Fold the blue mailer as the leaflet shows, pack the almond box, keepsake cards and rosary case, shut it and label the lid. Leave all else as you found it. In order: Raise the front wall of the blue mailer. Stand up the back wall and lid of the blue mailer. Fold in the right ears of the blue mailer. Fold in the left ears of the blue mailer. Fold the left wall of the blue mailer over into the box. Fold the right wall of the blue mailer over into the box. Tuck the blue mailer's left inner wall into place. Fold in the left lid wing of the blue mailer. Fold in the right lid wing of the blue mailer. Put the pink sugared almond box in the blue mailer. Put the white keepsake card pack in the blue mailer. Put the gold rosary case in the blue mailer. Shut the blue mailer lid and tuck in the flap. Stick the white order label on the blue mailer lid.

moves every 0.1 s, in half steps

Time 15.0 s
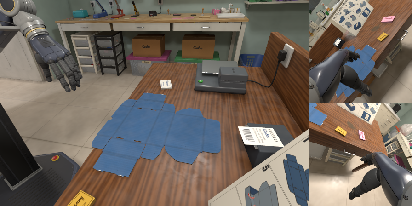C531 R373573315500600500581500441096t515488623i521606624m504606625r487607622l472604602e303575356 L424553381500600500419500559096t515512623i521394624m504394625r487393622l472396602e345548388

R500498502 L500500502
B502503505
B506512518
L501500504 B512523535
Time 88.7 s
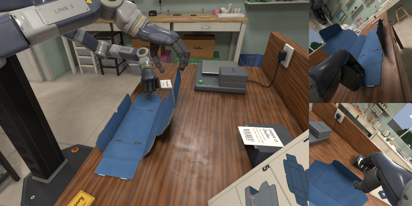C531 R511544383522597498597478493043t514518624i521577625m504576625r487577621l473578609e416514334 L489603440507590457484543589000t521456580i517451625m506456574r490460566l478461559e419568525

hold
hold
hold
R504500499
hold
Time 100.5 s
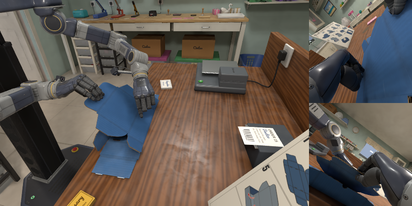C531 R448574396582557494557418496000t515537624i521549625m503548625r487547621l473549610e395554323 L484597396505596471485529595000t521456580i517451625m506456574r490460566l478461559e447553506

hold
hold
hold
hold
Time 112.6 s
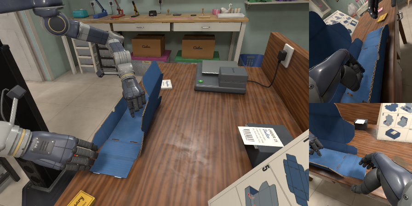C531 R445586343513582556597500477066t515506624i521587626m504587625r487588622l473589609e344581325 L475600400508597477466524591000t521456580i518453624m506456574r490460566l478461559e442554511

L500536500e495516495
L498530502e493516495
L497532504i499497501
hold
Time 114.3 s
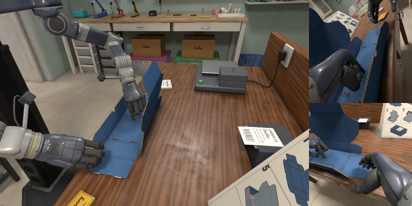C531 R448592351515578561597500477066t515506624i521587626m504587625r487588622l473589609e344585331 L475603400509596475466527590000t521456580i518454624m506456574r490460566l478461559e441556511

R524536549506500499500 L500532502
R525526539
R530516528 Li499493502
R536510517
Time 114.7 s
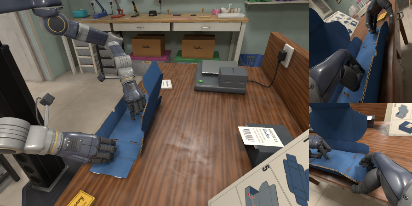C531 R454597359515577563597500477066t515506624i521587626m504587625r487588622l473589609e348588336 L475603400509596475466527590000t521456580i518455624m506456574r490460566l478461559e441556510

R544506506
R546502502
R546500504
R545500512t500501500
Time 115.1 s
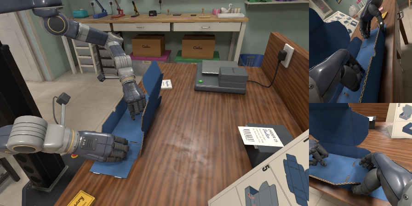C531 R464598360514577562597500477067t514504624i521587626m504587625r487588622l473589609e357588331 L475603400509596475466527590000t521456580i518455623m506456574r490460566l478461559e441556510

R539500521t500502500 Li498492502
R531500530t501503500
R524502539 Li498491503
R513502543e515504507
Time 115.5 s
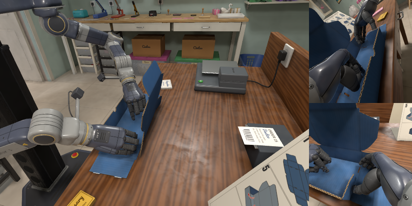C531 R470598367514577562597500477066t514506624i521587626m504587625r487588622l473589609e365587329 L475603400509596475466527590000t521456580i518455624m506456574r490460566l478461559e441556510

R506502548t502502501e508506512 Li498489503
R499500549e505510519 Li498487503
R494500546e500512522
R495502528t502499500e497508516
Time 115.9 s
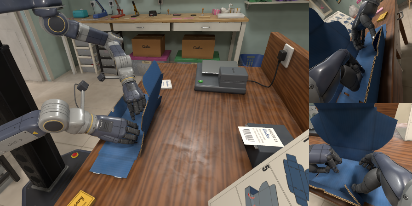C531 R470597377515577562597500477063t515509625i521587626m504587625r487588622l473589609e366589332 L475603400509596475466527590000t521456580i517454624m506456574r490460566l478461559e441555511

Re497504506 Li498487503
Rt501498500 Li498487503
hold
R500500498t500498500 Li498486503
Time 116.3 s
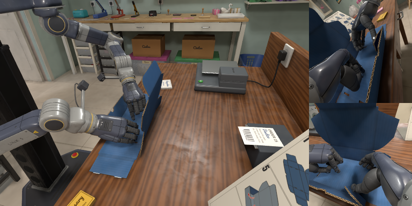C531 R470598377515577562597500477064t516508625i521587626m504587625r487588622l473589609e366589333 L475603400509596475466527590000t521456580i517454624m506456574r490460566l478461559e441555511

Rt500498500
hold
Rt500497499 Li497485503
Rt499497499
hold
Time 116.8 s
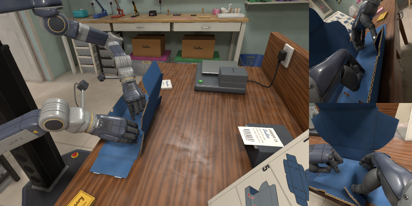C531 R469597377515577562597500477065t516507624i521587626m504587625r487588622l473589609e366589333 L475603400509596475466527590000t521456580i517454624m506456574r490460566l478461559e441555511

L500532500i497484503
hold
hold
L500532500
Rt499499500
hold
Li497484503
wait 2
R501502492t499499501
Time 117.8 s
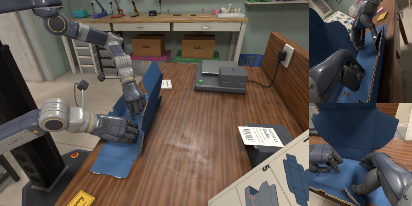C531 R469597377515577562597500477066t515506624i521587626m504587625r487588622l473589609e366589333 L475603400509596475466527590000t521456580i517453624m506456574r490460566l478461559e441556511

R501500460
R499496425
R496492410e482482464
R494488411t500501500e482480462
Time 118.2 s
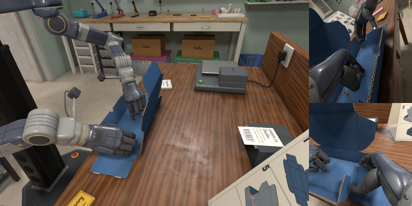C531 R468596361515577562597500477067t514505625i521587626m504587625r487588622l473589609e363587328 L475603400509596475466527590000t521456580i517453624m506456574r490460566l478461559e441556511

R489482413e484480467
R486480418e485480473
R493488450e491488484
R499498484e497496493
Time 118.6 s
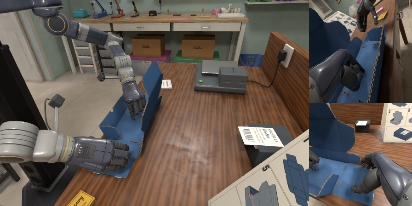C531 R465592348515577563597500477066t514506625i521587626m504587625r487588622l473589609e360583323 L475603400509596475466527590000t521456580i517453624m506456574r490460566l478461559e441555511

hold
hold
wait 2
R502504498
hold
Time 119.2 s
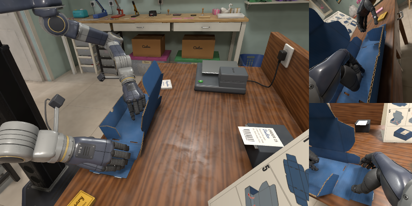C531 R466593348515577562597500477066t514506625i521587626m504587625r487588622l473589609e360583322 L475603400509596475466527590000t521456580i517453624m506456574r490460566l478461559e441556511

R502504498
hold
hold
hold
R539504489
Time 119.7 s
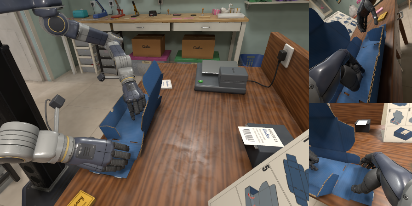C531 R467593348515577562597500477066t514506625i521587626m504587625r487588622l473589609e360583322 L475603400509596475466527590000t521456580i517453624m506456574r490460566l478461559e441556511

R572506482
R570512494
R552516507
R527518521e518498499
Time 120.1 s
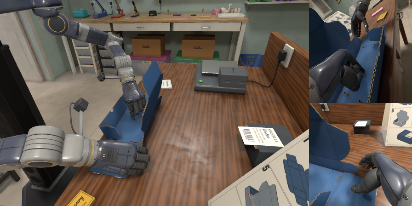C531 R480595347514577562597500477066t514506625i521587626m504587625r487588622l473589609e372579317 L475603400509596475466527590000t521456580i517453624m506456574r490460566l478461559e441556511

R507518530
R488514530
R473510528
R463506526
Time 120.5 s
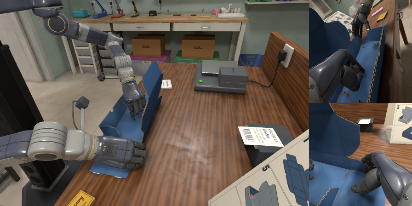C531 R476598354515577562597500477066t514506625i521587626m504587625r487588622l473589609e369582321 L475603400509596475466527590000t521456580i517453624m506456574r490460566l478461559e441556511

R461502524
R464502528
R470502533
R480502541i500498500e488512520
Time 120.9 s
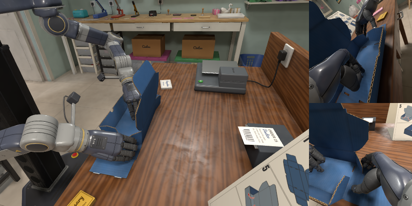C531 R469598361515577562597500476067t514506625i521589625m504587625r487588622l473589609e363587328 L475603400509596475466527590000t521456580i517453624m506456574r490460566l478461559e441556511

R494502546e499508514
R506502548i500497500e512506510
R515502550e521504506
R524502547t501502500m500499500e533500500
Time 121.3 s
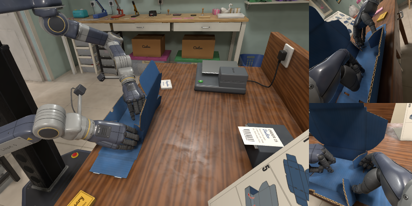C531 R470598372515577562597500477065t514506625i520585625m504587625r487588622l473589609e365588330 L475603400509596475466527590000t521456580i517453624m506456574r490460566l478461559e441556511

R527502539t502508500i501497500m500498500
R520502524t502511500i500495500m500497500
Rt501507500i500497500m500499500
Rt500501500i500501500m500501500
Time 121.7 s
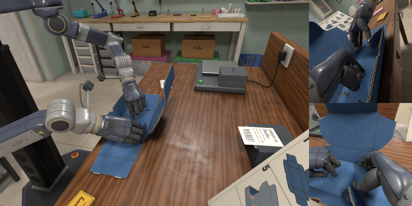C531 R473598376515577562597500477052t515516625i521582625m504584625r487588622l473589609e370588330 L475603400509596475466527590000t521456580i517453624m506456574r490460566l478461559e441556511

Rt500496500i500503500m500502500
Rt500495500i500503500
Rt500495500i500502500m500503500
Rt500495500i500502500
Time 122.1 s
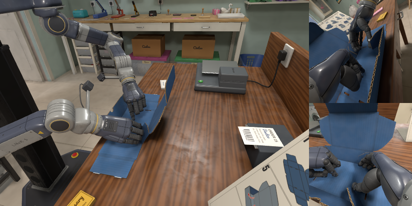C531 R473598376515577562597500477058t515512625i521585625m504585625r487588622l473589609e370588330 L475603400509596475466527590000t521456580i517453624m506456574r490460566l478461559e441556511

hold
hold
Rt500497500
Ri500501500
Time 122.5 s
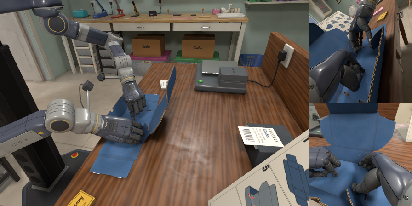C531 R473598376515577562597500477061t515509625i521586625m504585625r487588622l473589609e370588330 L475603400509596475466527590000t521456580i517453624m506456574r490460566l478461559e441556511

hold
hold
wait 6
R499502492 Li498484503
R486498463
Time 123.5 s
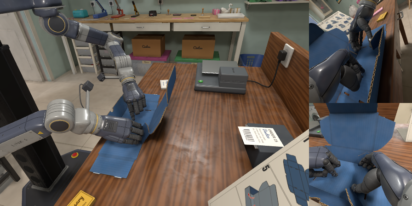C531 R473598376515577562597500477063t515508625i521587625m504586625r487588622l473589609e369588330 L475603400509596475466527590000t521456580i517453624m506456574r490460566l478461559e441556511

R474496432
R470492415e458492484
R473488414e466484476
R479484415t500499500e475482471
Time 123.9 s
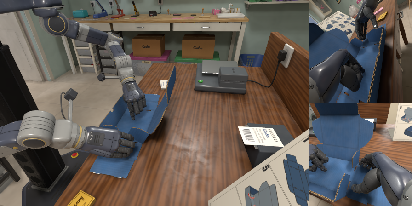C531 R466596359515577562597500477064t515508625i521587625m504587625r487588622l473589609e361586327 L475603400509596475466527590000t521456580i517453624m506456574r490460566l478461559e441556511

R484482420e481482472
R491488450e491488482 Li497484503
Re497496493
hold
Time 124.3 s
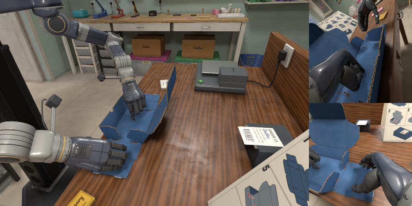C531 R464593348515577562597500477065t515507625i521587625m504587625r487588622l473589609e358584324 L475603400509596475466527590000t521456580i517453624m506456574r490460566l478461559e441556511

hold
R499496506493488495500t500502499i500496500m500496500r500496500l500495500 L497492504
R498488514483476491500i500495500m500495500r500495500l500494500 L495452507
R495482517481472491500t500504500i500495500m500495500r500495500l500494500 L496420511i499496501
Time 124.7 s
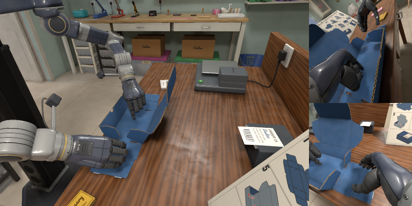C531 R464592350512580559599496486060t515509624i521583625m504584625r487585622l473585609e359582321 L475598401508597477466525591000t521456580i516443627m506456574r490460566l478461559e441553511

R491478519482472489500t500505500i500495500m500495500r500495500l500494500 L489414526i501507498
R489478518482470489500t500505500i500495500m500495500r500495500l500494500 L486428544i501509498e487452538
R491482519482472489500t500504500i500495500m500495500r500495500l500494500 L489446559i501507498e471456548
R493484519482472489500t500504500i500495500m500495500r500495500l500494500 L494462570e454468553
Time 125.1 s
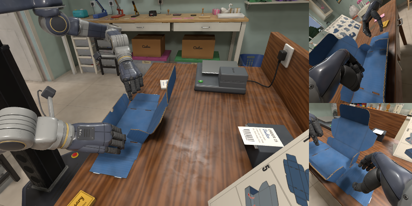C531 R462588353507587548599487509048t515514624i521577625m504577625r487578622l473577609e362578316 L473583410509597477466525591000t521456580i517451625m506456574r490460566l478461559e438544520

R493482519481472491500t500504500i500495500m500495500r500495500l500494500 L494474576500498502500
R493482517481472491500t500504500i500495500m500495500r500495500l500495500 L495484572497494506500i500501500
R491482519484472489500t500504500i500495500m500495500r500495500l500495500 L497492562496490509500
R491484519484472489500t500504500i500495500m500495500r500495500l500495500e520476477 L497500550494484513500
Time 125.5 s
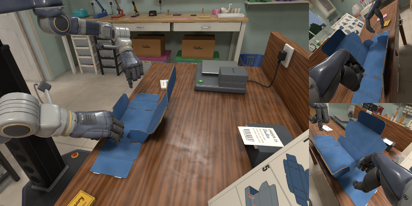C531 R460584357504593537593483533037t515519624i521571626m504571625r487572622l473570609e366574311 L473578426506597476460525588000t521456580i517452625m506456574r490460566l478461559e425542530

R491484517482472489500t500505500i500495500m500495500r500495500l500495500 L497504538493478515500
R491482517482472489500t500505500i500495500m500495500r500495500l500496500 L498508532493476517500e465502514
R491482519481472491500t500505500i500494500m500495500r500495500l500496500 L499510528491474519500e467502512
R491484519481472491500t500505500i500494500m500495500r500495500l500496500 L497510526491474519500
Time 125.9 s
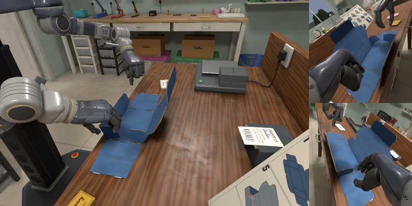C531 R459580360505597523582483555025t515524624i521564626m504564625r487566622l473564609e371568306 L472580433499595470442524578000t521456580i517453624m506456574r490460566l478461559e416543534

R492484521484472489500t500505500i500494500m500495500r500495500l500496500 L497508526491474517500
R497488526485476491500t500505500i500494500m500495500r500495500l500496500 L497508528491474517500
R504494535487480494500t500505500i500494500m500495500r500495500l500496500 L497508528491474519500
R517502554491486494500t500505500i500494500m500495500r500495500l500496500 L497510528491474519500
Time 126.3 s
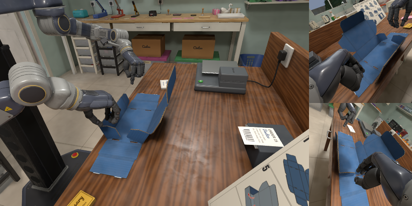C531 R459578366508599513569485571012t515530624i521557626m504558625r487559622l473559609e379564304 L472582439492592462424520562000t521456580i517453624m506456574r490460566l478461559e408546536

R527510566495492495500t500505500i500494500m500495500r500495500l500496500 L497510528491474519500
R532520571t500505500m500495500r500495500l500496500e560496519 L497510528491474517500
R533532567t500505500i500497499m500496500r500495500l500496500e553500524 L497508526491474517500
R528542550500500500500t500505500m500497500 L495508526491474519500
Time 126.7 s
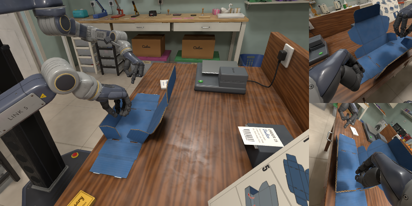C531 R467582381509599510566486574000t515537625i521550626m504552626r487553622l473554609e392563308 L472584445489588453411512544000t521456580i517453624m506456574r490460566l478461559e400547537

R521552532t500505500 L495510528491474519500e471498503
R515558517t500504500 L495510528491474517500
R511560508t500508497i500495498m500498498 L496508524493476517500
R507556505500500498500t502518492i499489496m500495497 L498504514496486509500
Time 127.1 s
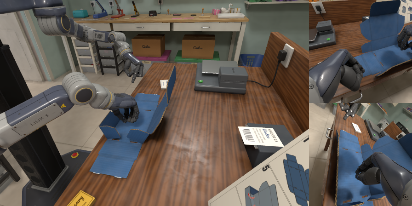C531 R471595386508599510566487574000t515541625i521551625m504550625r487551622l473553609e393568313 L471586450487582445403501525000t521456580i517453624m506456574r490460566l478461559e393547537

R504550503t502520491i499488495m500495497 L499500504500496502500
R502542500t501510496i499493497m500498499
R500534500t501500500i500497499m500501501
R498528498t501504498i499495498m501499500 L498500500
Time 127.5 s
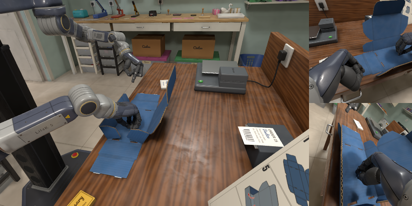C531 R472602386510599511565485574000t515544623i522552626m503550625r487551622l473553609e391571315 L471586451487582444403500523000t521456580i517453624m506456574r490460566l478461559e393547537

Rt502514493i499488495m501496498
R500528500t504524487i498482492m501492496
Rt503525487
Rt504524488
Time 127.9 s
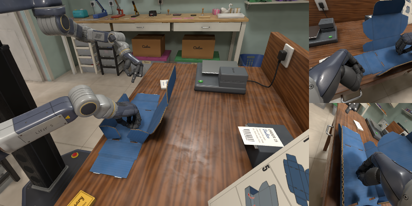C531 R471602387510599512565484574000t513545622i518550625m504548624r487551622l473553609e391572315 L471586451487582444403500523000t521456580i517453624m506456574r490460566l478461559e393547537

Rt506525488i501484493
L504500499
hold
L504500499
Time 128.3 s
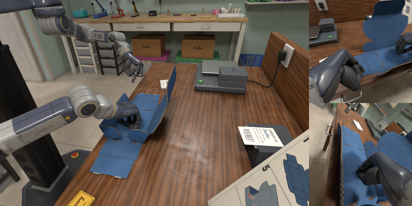C531 R472602387511599512565484574000t513546622i520550625m504548624r487551622l473553609e390572315 L471586451487582444403500523000t521456580i517453624m506456574r490460566l478461559e393547537

Ri499483492 L502500498
hold
hold
Lt500500502i500496501m500500501
Lt499501516i499483504m500499510r500501505l500501501
